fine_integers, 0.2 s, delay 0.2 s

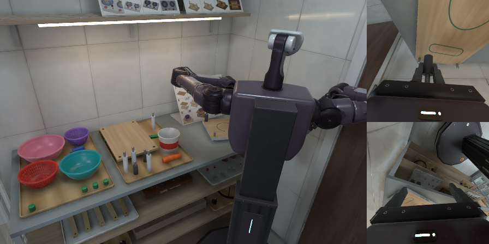R 342 -230 163, 8 41 -91, -98 18 0, 110. L 503 41 131, 30 -49 -82, 85 52 0, 23. Base. Camera -912 124 823, 86 20 -48, 24 -97 2
34176,-22994,16340,-17859,21309,3927,11000,50275,4069,13136,12595,22553,-3978,2296,0,0,0

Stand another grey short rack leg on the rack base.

34214,-23051,16328,-17866,21311,3920,11000,52169,-5446,12258,14213,21756,-4393,21,-1,-3,-5
